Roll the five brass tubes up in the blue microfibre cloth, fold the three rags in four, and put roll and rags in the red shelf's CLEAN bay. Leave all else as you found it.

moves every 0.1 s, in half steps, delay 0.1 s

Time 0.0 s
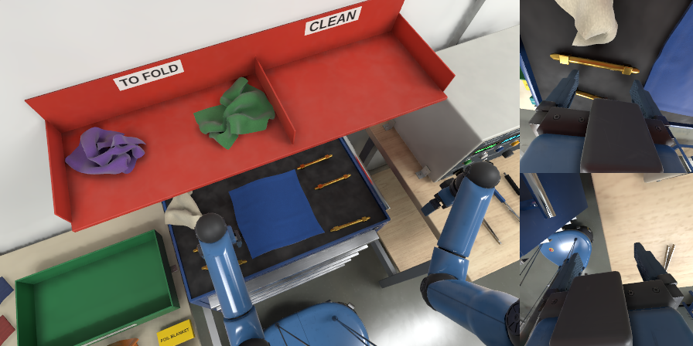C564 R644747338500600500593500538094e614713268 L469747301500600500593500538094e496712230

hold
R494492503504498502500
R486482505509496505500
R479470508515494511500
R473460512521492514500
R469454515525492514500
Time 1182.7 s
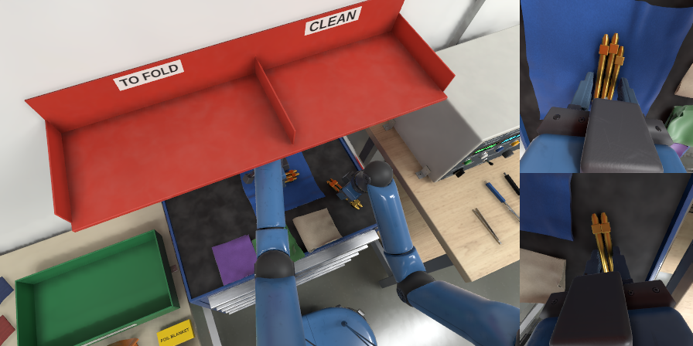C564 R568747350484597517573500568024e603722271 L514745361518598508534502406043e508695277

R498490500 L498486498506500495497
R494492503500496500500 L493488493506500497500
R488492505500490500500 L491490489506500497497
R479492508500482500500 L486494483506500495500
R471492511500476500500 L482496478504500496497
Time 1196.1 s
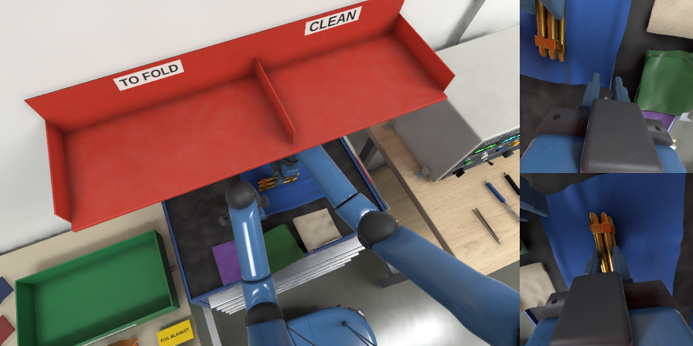C564 R512743361477597491466500594024e571689300 L499744330521597512535504406026e503717251

hold
hold
hold
L500500498500500500503
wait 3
L502498500502500500497
hold
L500500500500500500500
hold
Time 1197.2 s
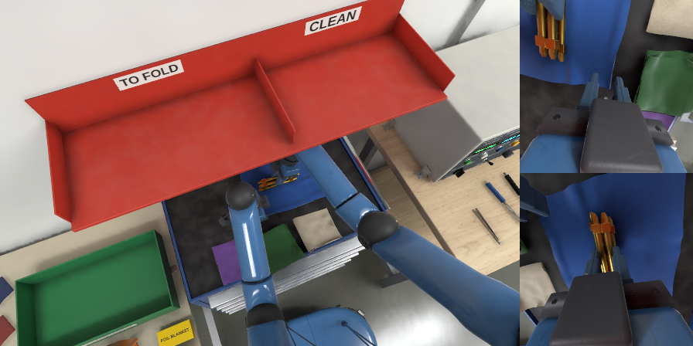C564 R512743361477597491466500594024e571689300 L499744330521597513535505406029e503717250

L500500500500500500507
hold
hold
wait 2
L500498498500500500503
L500498498500500500503
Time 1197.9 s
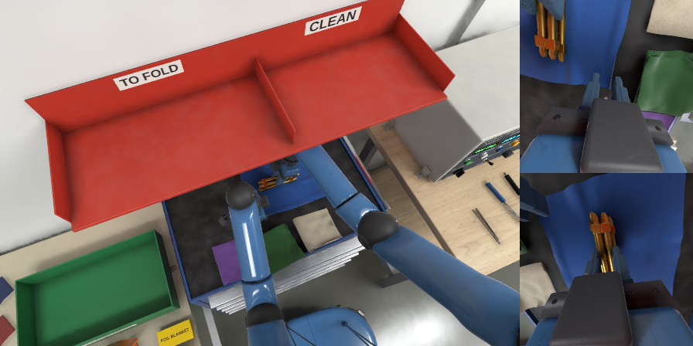C564 R512743361477597491466500594024e571689300 L499744330521597513535505406026e503717250

L500500500500500500497
hold
R500500500502500500500
hold
hold
hold
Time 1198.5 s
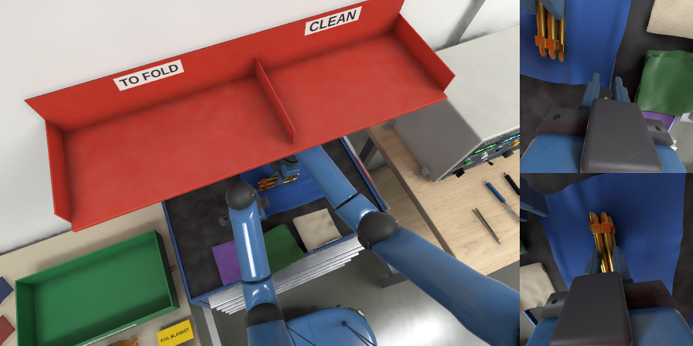C564 R512743361477597492466500594024e571690300 L499744330521597513535505406026e503717250

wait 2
L500498500500500500503
R502500500500500500514
R502500500500500500510
hold
L500500498500500500503
L500500498500500500497
hold
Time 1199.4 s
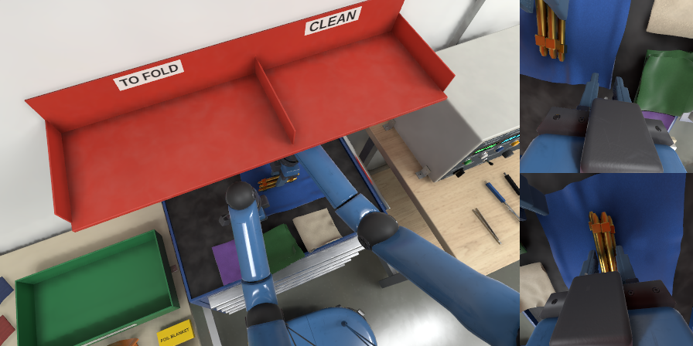C564 R512743361477597492466500594034e572690300 L499744330521597513535505406029e503717250

hold
hold
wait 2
R500494500500500502500
R500490500501500506500
R502488500499500510500 L502500500500500500503
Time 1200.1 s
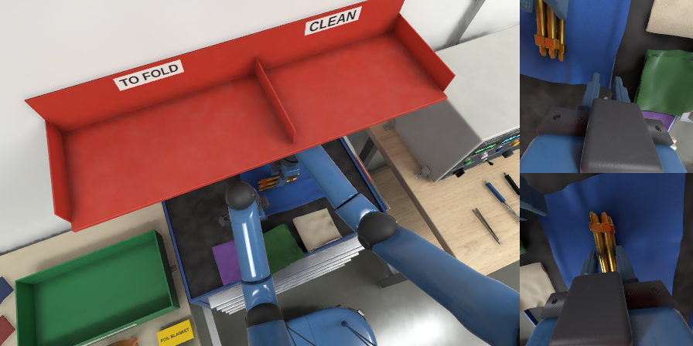C564 R512743361477597492466499594034e572690300 L499744330521597513535505406026e503717250

R502486502499500512500
R504486502499500512500
R502486500499500512500 L500498500500500500497
R502488500501500510500
R502490500501500508500
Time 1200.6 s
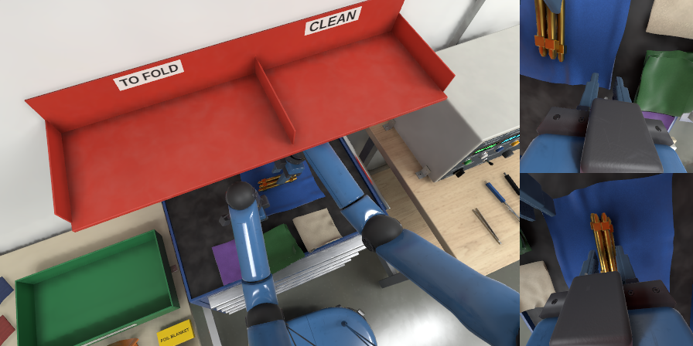C564 R512739361466594492466496594034e575694299 L499744330521597513535505406029e503717250

R500494500
hold
hold
hold
hold
R510500501500498502490 L500500500500500500503
